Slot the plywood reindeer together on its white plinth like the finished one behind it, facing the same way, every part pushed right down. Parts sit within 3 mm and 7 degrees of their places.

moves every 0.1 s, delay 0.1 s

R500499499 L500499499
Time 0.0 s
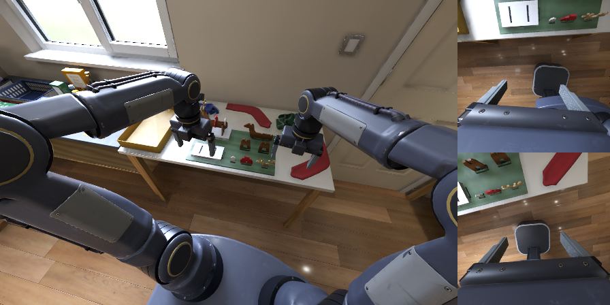C552 R548618333500600500594500465110e561537259 L467612340500600500594500465110e429536274

B502503501
B507509503
B515518506
B523528509
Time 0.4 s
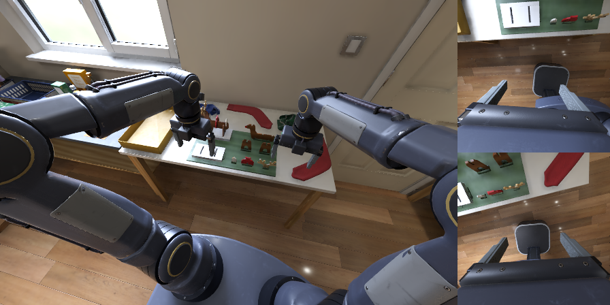C552 R548618333500600500594500465110e561537258 L467612341500600500594500465110e429536274

B528536511
B533543514
B537548515
B539550516
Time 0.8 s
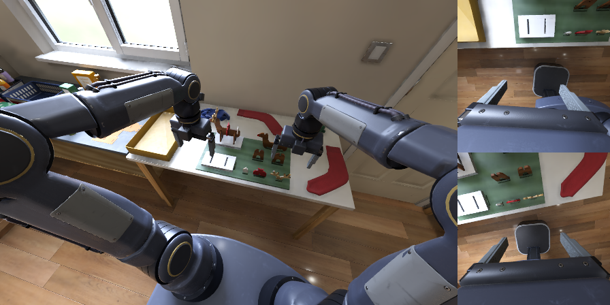C552 R548618333500600500594500465110e563537256 L467612341500600500594500465110e431536272

B540551517
B541552517
B538549515
R501499497 B536546515
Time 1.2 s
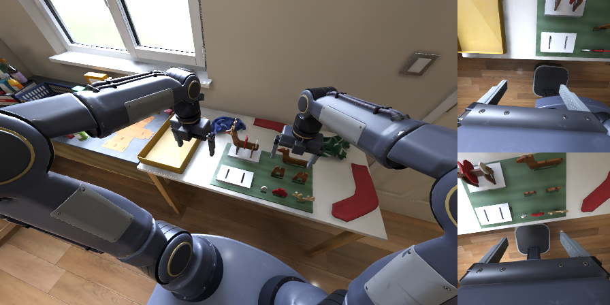C552 R548618333500600500594500465110e563537255 L467612340500600500594500465110e431536271

B530539513
B525531510
B519524507
B511515505
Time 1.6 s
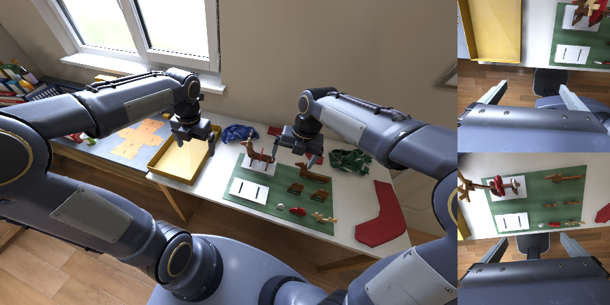C552 R548618332500600500594500465110e562536256 L467612340500600500594500465110e430536272

hold
hold
hold
hold
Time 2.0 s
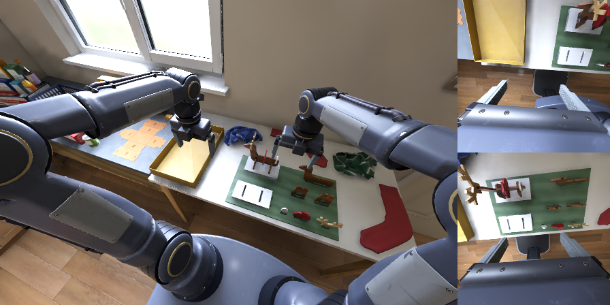C552 R548618332500600500594500465110e561536258 L467612340500600500594500465110e429536274

hold
hold
hold
R501500499500499500460 L499499499
R503504499500495500460 L495499501
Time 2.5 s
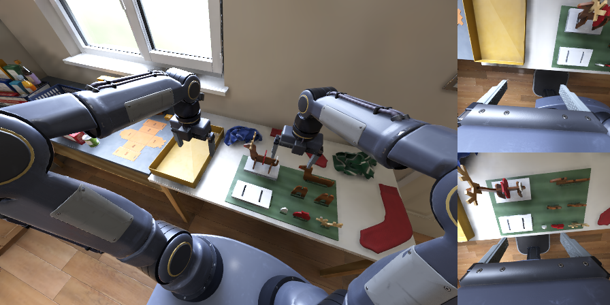C552 R548618333500600500594500465110e561537259 L467612340500600500594500465110e429536274

R506508499500490500460 L488499503
R509511499500485500460 L479500507
R510513499500483500460 L473500509
R511514499500482500460 L476499508
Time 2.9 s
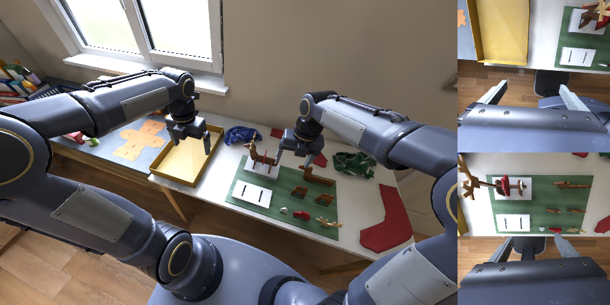C552 R551621333500600500598500479079e562537260 L462612342500600500594500465110e428536274

R512514499501481500464 L483499505
R511514498501482500500 L492499502
R511514498500482500500
R511514499500482500500
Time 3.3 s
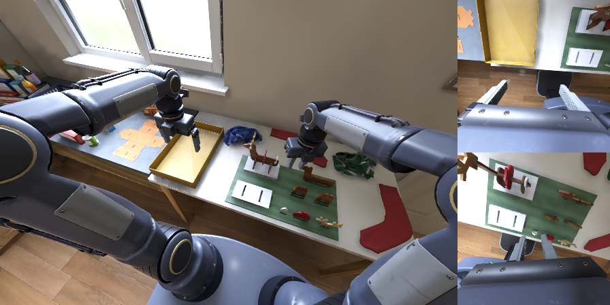C552 R555628333500600500600500506030e566538261 L454612345500600500594500465110e428536273

R511514499500482500500
R511514499500482500500
R511514499500482500500
R511514499500482500500
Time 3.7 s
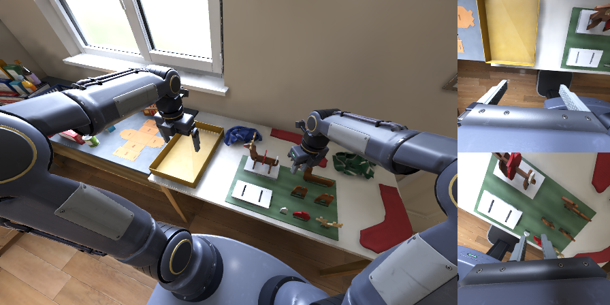C552 R560634333500600500595500532030e569540263 L454612345500600500594500465110e428536273

R511514499500482500500
R511514499501482500500
R511514499500482500500
R511514499500482500500
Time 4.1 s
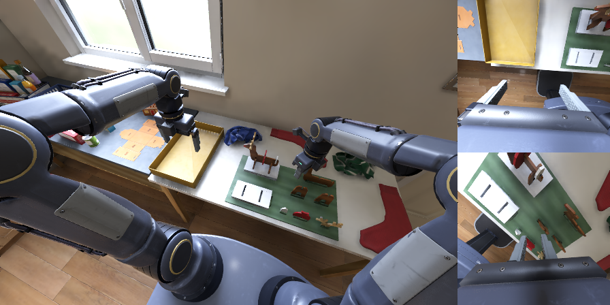C552 R565640333500600500582500557030e572542265 L454612345500600500594500465110e428536273

R511514499500482500500
R511514499500482500500
R510514499500482500500
R511514499501482500500
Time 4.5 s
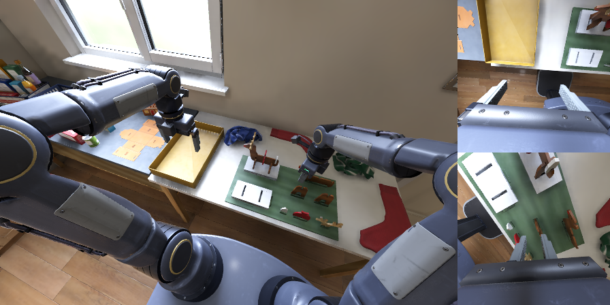C552 R569647333500600499564501577030e576545268 L454612345500600500594500465110e428536273

R511515499501482500500
R510519499500483500500
R509523499500485500500
R505521499500491500500
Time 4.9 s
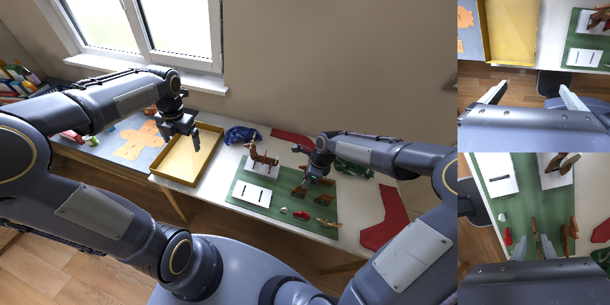C552 R574654333500600500541500591030e580548271 L454612345500600500594500465110e428536273

R502515499500497500500
R500508499
hold
hold
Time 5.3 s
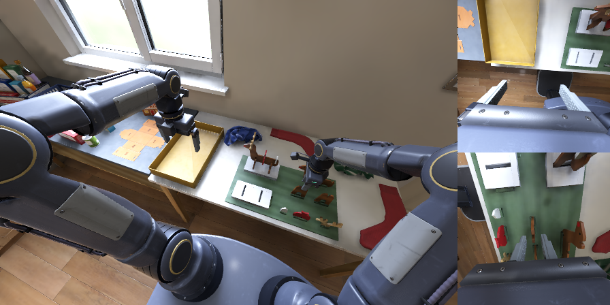C552 R575661333500600499534501594030e582551274 L454612345500600500594500465110e428536273

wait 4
R500499499 L500499498
R500499498
hold
R500499499
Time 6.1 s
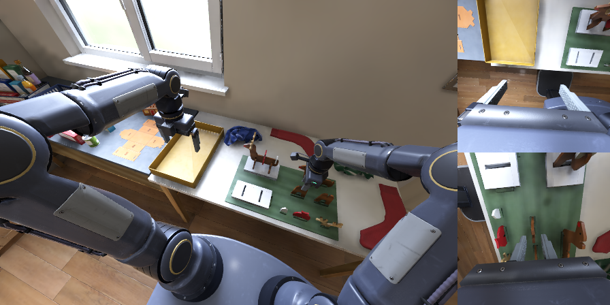C552 R575661333500600500534500594030e582551274 L454612345500600500594500465110e428536273

hold
R500500499500500500487
R500504499
R500510498501499500500
R500517498
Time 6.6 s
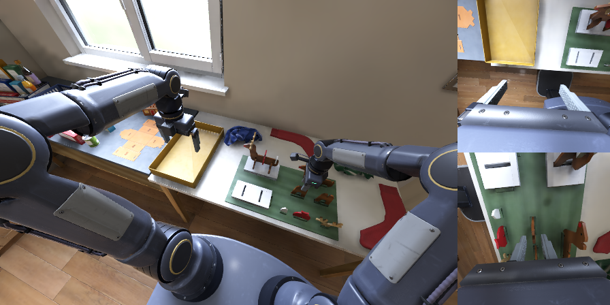C552 R575662333500600500534500594030e582551275 L454612345500600500594500465110e428536273

R500521499
R500519499
R500513499
R500507499
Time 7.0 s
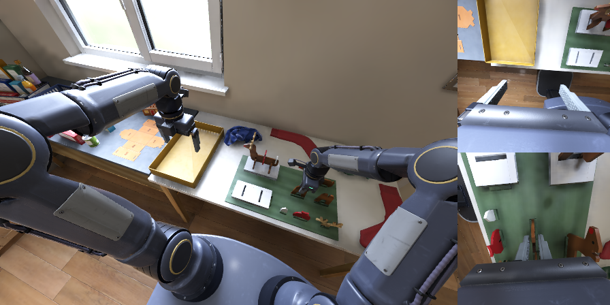C552 R575671332500600500533500594017e582554279 L454612345500600500594500465110e428536273

hold
hold
R500499499500500500483
hold
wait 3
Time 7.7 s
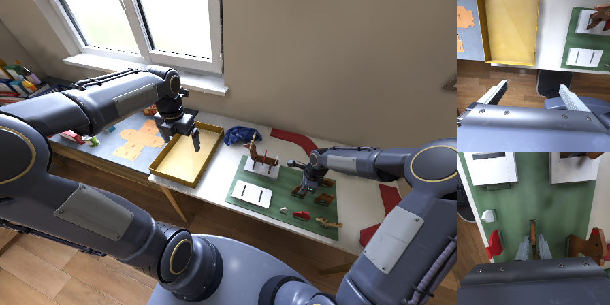C552 R575672332500600500533500594016e582555280 L454612345500600500594500465110e428536273

hold
hold
hold
R500493499
R499485499
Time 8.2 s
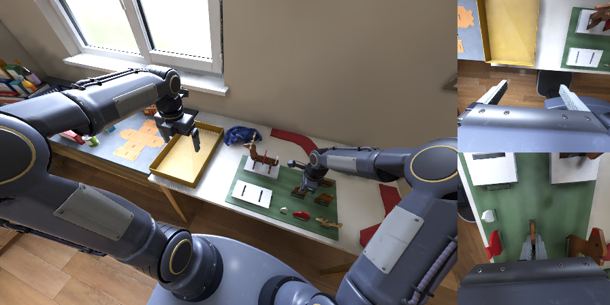C552 R575672332500600500533500594006e582555280 L454612345500600500594500465110e428536273

R496475499500503500500
R492471500500506500500
R485477500500511500500
R478488500500516500500
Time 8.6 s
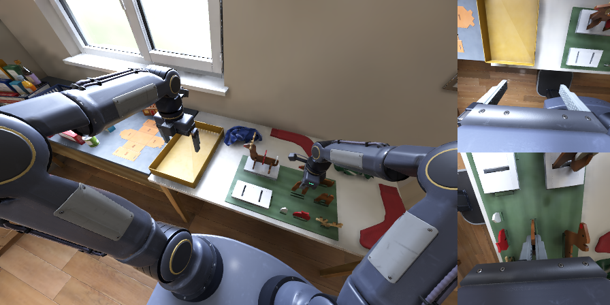C552 R573661333500600500539500592006e581551275 L454612345500600500594500465110e428536273

R475494500500519500500
R474496500500518500500
R474497501500518501500
R474497501500519501500
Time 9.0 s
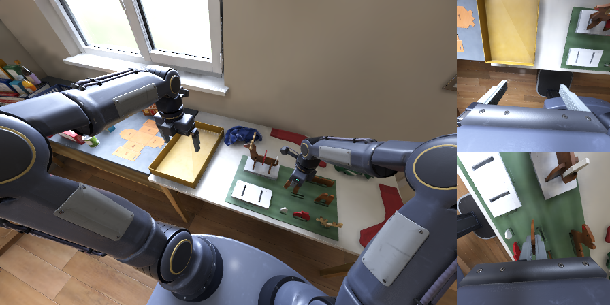C552 R562659333500600500562500579006e574548275 L454612345500600500594500465110e428536273

R474497501500519500500
R475497500500518500500
R474497500500518500500
R475496501500518500500
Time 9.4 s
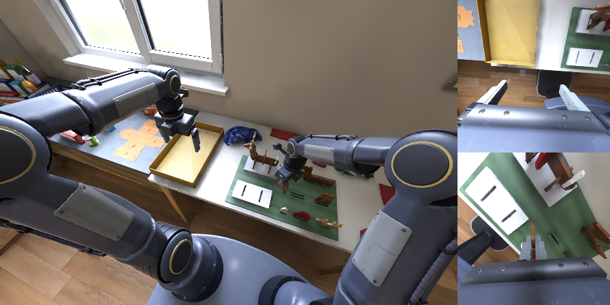C552 R551658333500600500581500558006e567547277 L454612345500600500594500465110e428536273

R475496501500519500500
R475497500500519500500e477498502
R475497500500518500500
R474497500500518501500
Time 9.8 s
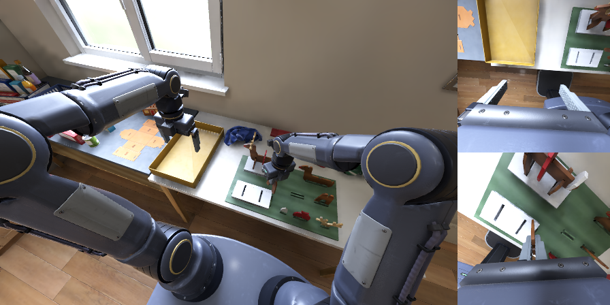C552 R540657334500600500594500533006e557546278 L454612345500600500594500465110e428536273

R475497500500518501500
R475497500500519500500
R475497500500518500500
R475497501501518500500
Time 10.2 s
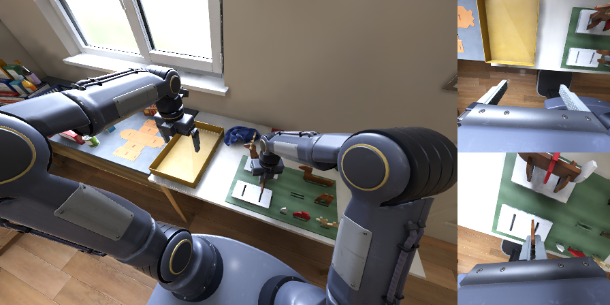C552 R530656335500600500600500510006e549546278 L454612345500600500594500465110e428536273

R475496501501519500500
R475497500500518500500
R476501500500518500500
R479506500500516500500
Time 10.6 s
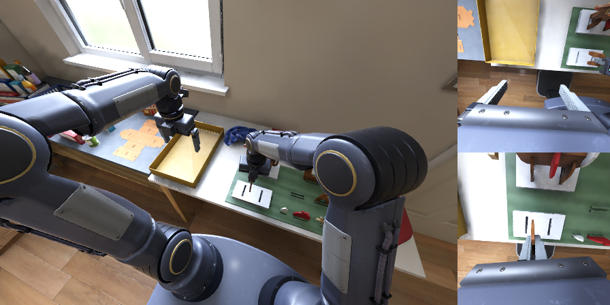C552 R518655335500600500598500479006e540547278 L454612345500600500594500465110e429536273

R487510500500510501500
R495511499500504501500
R500508499
hold
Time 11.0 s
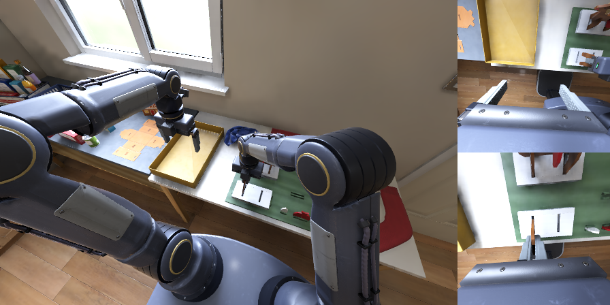C552 R513659335500600500594500467006e534549279 L454612345500600500594500465110e429536273

hold
hold
hold
R500506500
R500512500
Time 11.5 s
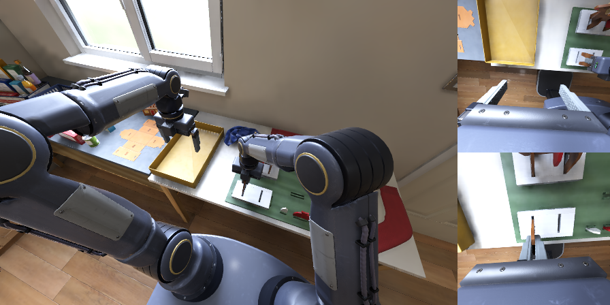C552 R513660336500600500594500467006e534550280 L454612345500600500594500465110e429536273

R501515500501501499500
R501514499
R500513499500500500500
R500511499
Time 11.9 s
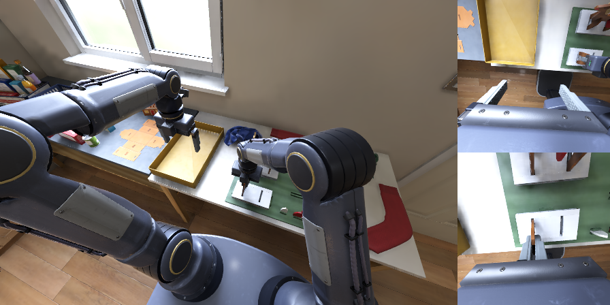C552 R513666336501600500594500466006e532552283 L454612345500600500594500465110e429536273

R500510499
R501509499
R501506499
hold
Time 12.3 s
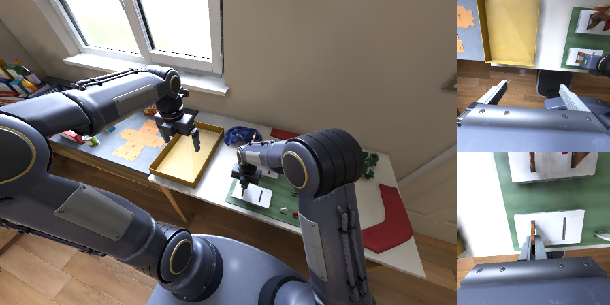C552 R513670336500600500594500466006e531555285 L454612345500600500594500465110e429536273

hold
R500501499500500500511
R500500499500500500516
hold
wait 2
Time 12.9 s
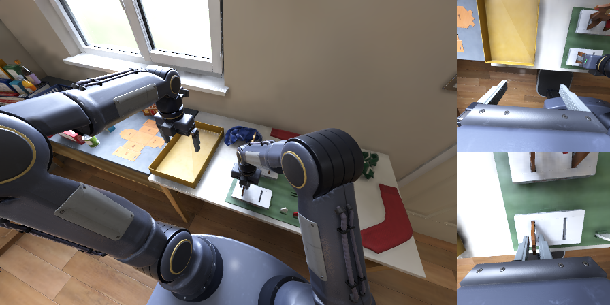C552 R513671336500600500594500466022e531555285 L454612345500600500594500465110e429536273

R501497498
R501492498
R501485499
R501474499
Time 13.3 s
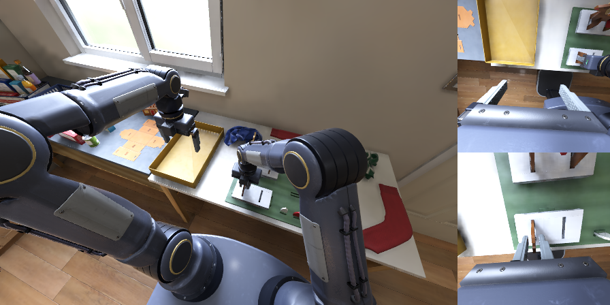C552 R513669336500600500594500466022e531554285 L454612345500600500594500465110e429536273

R503466499500499500508
R512470497500494500500
R523482496500488500500
R531491495500485500500
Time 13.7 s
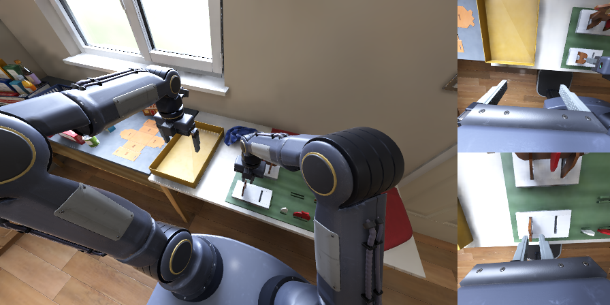C552 R516657336500600500596500472023e536548279 L454612345500600500594500465110e429536273

R534496494500483500500
R536499493500481500500
R535500493500482500500
R535499494500482500500
